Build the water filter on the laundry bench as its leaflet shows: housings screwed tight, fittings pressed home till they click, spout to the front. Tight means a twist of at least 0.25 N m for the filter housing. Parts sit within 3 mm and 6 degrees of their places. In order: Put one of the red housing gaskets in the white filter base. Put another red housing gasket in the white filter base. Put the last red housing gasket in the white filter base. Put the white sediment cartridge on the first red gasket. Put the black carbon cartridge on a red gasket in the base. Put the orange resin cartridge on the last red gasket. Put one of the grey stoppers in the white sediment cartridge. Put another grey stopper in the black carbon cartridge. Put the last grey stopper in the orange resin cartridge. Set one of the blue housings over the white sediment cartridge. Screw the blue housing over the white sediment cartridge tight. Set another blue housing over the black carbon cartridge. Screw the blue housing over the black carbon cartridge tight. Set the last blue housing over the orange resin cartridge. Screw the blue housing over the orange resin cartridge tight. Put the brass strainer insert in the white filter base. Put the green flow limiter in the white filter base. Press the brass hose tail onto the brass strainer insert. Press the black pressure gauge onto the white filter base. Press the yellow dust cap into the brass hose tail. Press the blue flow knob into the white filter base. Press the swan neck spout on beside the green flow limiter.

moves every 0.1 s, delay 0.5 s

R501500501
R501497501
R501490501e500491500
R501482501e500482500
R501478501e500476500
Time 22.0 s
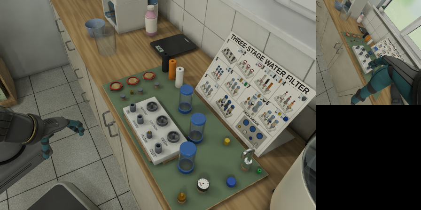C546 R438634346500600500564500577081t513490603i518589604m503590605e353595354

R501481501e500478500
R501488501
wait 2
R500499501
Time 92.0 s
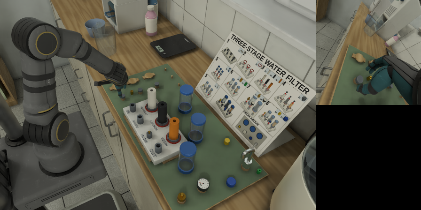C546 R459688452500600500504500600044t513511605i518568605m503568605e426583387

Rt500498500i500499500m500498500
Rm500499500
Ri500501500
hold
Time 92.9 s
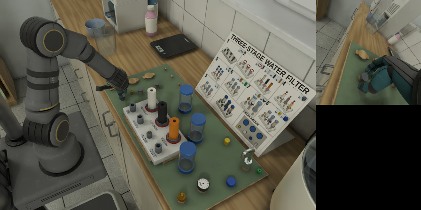C546 R460695452500600500504500600035t513516604i517563605m503564605e428586392

Rt500499500i500497499m500498500
Rt500504498i500494498m500500499
Rt501510497i500491497m500498499
R501498499t501514496i499489497m500497499
R501487499
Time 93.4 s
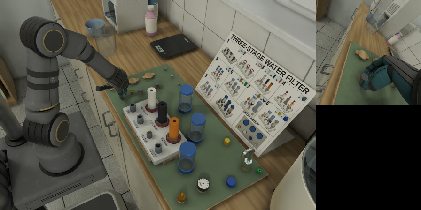C546 R460695452500600500504500600018t513524605i518555606m503554605e428586392

R501473499501501500500t501510497i499490497
R504456497501503500500t501508498i500491497m501498499
R509445494500507500500
R518440489500513500500t501509498
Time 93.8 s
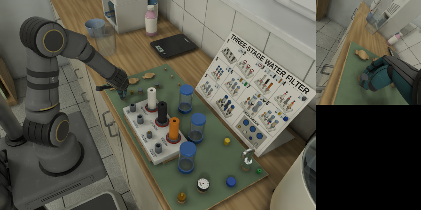C546 R460695452500600500504500600016t513524604i518554606m503553605e428586392

R526441484500520500500t502511497i499491497m500498499
R536449477500527500500t502513496
R545456472500533500500t502514496i499490497
R550463469499537500500
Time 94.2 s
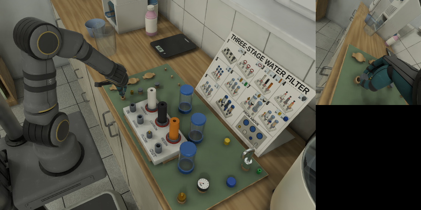C546 R460687452500600500505500600015t513525604i518553606m503552605e426583386

R552469467499540500500m500497499
R550481468499539500500
R545495471500535500500
R532510480500524500500
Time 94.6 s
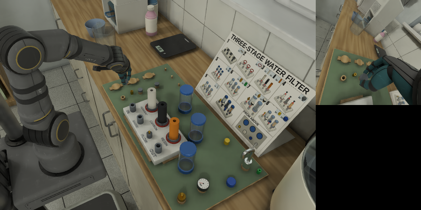C546 R467667447500600501525499597015t513524604i518553606m504552605e421580369

R518519489500513500500
R507518496
hold
hold
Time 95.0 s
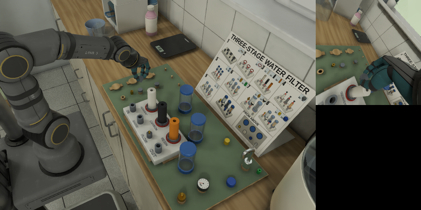C546 R484656437500600500564500577015t513525604i518553606m503552605e418580364

hold
hold
hold
hold
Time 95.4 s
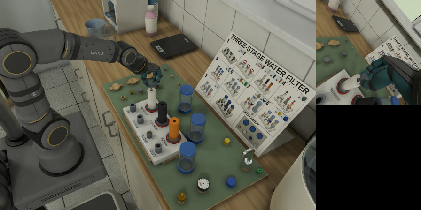C546 R492660432500600501579500561015t513525604i518553606m503552605e419580367

R501500500
R501501501
R501505501t503513496
R501510501
R501512500
R501511500t502511497i499490497m500498499
R501507499t501508498i499491498m500499500
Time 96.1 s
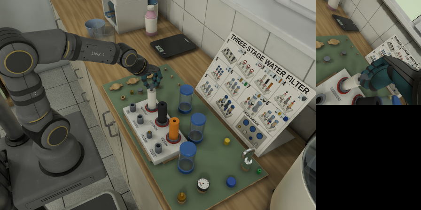C546 R492661432500600500579500561015t513525604i518553606m503552605e419580368

Ri499491497
hold
Rt501509498
hold
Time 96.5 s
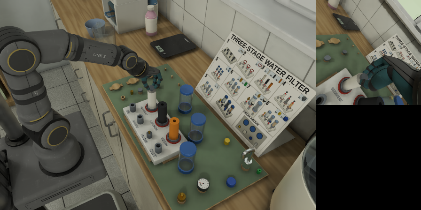C546 R492664432500600500579500561015t514525604i518553606m503552605e420580369

hold
hold
R501501500
hold
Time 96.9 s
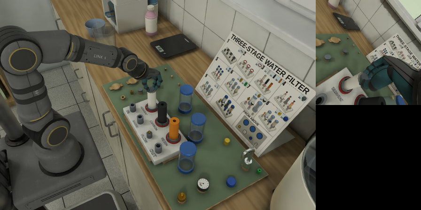C546 R492666432500600500579500561016t514524604i518553606m503552605e421580370

hold
Rt500508498i500493498
Rt500503500i500498500
Rt500499500i500501500m500501500
Rt500498500i500501500m500502500
Rt500498500i500502500m500503500
Rt500498500i500502500m500503500
Rt500495500i500507500m500507500
Rt500493500i500508499m500509500
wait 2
Rt499499500
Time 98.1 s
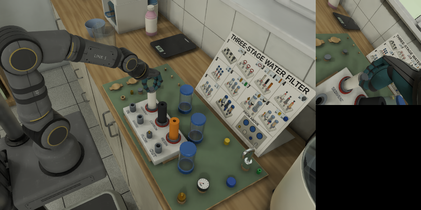C546 R492666432500600500579500561019t513522605i518555606m503553605e421580370

hold
R501498500
R500489500
R499480502
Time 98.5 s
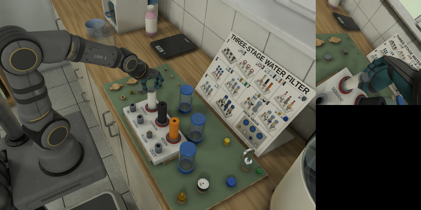C546 R492666432500600500579500561033t513516605i518562605m503562605e421580370

R493478515
R487484530
R481498544
R478511551
R478522551
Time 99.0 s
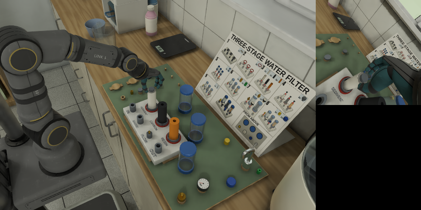C546 R492665432500600500579500561036t513515605i518564605m503563605e421580370

R479530547500500500500
R482537538
R486541529
R491544519
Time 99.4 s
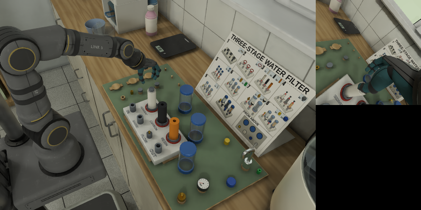C546 R489660440500600500579500561036t513515605i518564605m503563605e420580370

R495544511
R498539505e501511530
R500531501e497510525
R500519500
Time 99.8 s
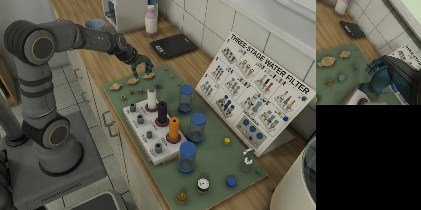C546 R481669456500600499579500561036t513515605i518564605m503563605e426582381

hold
R501502499
hold
hold
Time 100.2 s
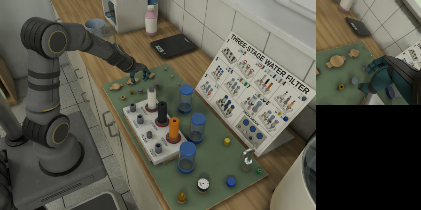C546 R478684462500600499579500561036t513515605i518564605m503563605e429586392

hold
hold
hold
R501499500
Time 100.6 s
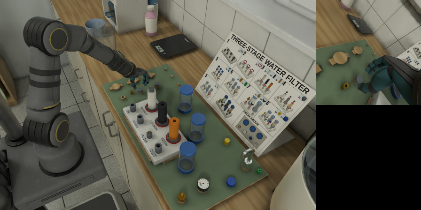C546 R478689462500600500579500561036t513515605i518564605m503563605e428588396

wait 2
R501499499
hold
R500500499
R500506499
R500513500
R500517500
R500516500
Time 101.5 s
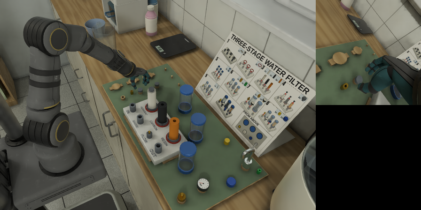C546 R478688462500600500579500561036t513515605i518564605m503563605e428587396

R500510499
hold
R501501499
hold
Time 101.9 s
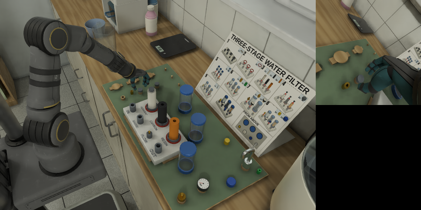C546 R478691462500600500579500561036t513515605i518564605m503563605e427588398

hold
Rt500506500i500495500m500495500
Rt500512500i500489500m500489500
Rt500512500i500489500m500488500
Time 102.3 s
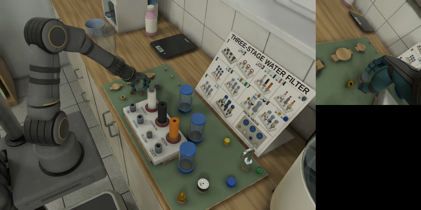C546 R478694462500600500579500561036t513515605i518564605m503563605e425590402

Rt500505500i500494500m500495500
Rt501504498i500498499
Rt501509497i499495498m500500499
Rt502513496i499493498m500498499
hold
